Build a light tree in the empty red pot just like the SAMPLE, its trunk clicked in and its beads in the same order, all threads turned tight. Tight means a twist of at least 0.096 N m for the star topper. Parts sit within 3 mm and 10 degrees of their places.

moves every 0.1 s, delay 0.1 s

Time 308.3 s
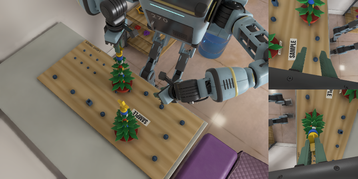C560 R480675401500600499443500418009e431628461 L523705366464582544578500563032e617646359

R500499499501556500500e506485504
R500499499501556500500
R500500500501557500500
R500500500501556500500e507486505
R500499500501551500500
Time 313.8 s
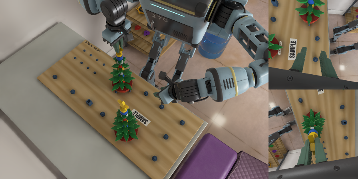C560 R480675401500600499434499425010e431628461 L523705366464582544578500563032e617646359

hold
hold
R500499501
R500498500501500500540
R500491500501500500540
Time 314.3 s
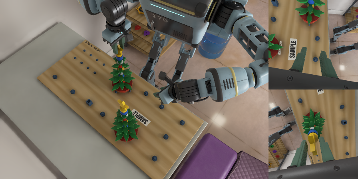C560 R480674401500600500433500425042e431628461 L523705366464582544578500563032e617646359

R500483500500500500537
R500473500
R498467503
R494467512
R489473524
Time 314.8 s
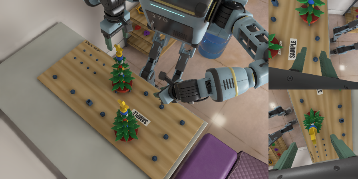C560 R479660403500600500433500425079e433623463 L523705366464582544578500563032e617646359

R483484535e484495532
R480492541e480499538
R481496541
R483496537
R487498529
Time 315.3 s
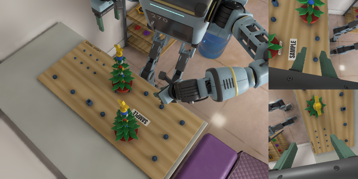C560 R470655423499600499433499425079e424623481 L523705366464582544578500563032e617646359

R491498519
R496499510
R499500503
hold
hold
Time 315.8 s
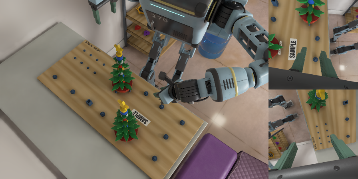C560 R468655429499600500433499425079e422624486 L523705366464582544578500563032e617646359

hold
hold
hold
hold
hold
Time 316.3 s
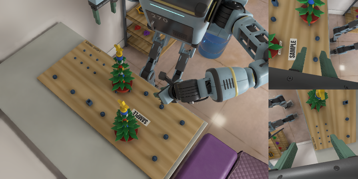C560 R468655429500600500433500425079e422624486 L523705366464582544578500563032e617646359

hold
hold
hold
hold
hold
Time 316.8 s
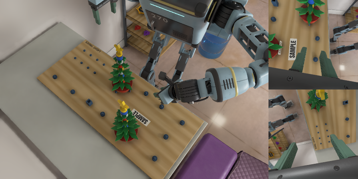C560 R468655429500600500433500425079e422624486 L523705366464582544578500563032e617646359

done
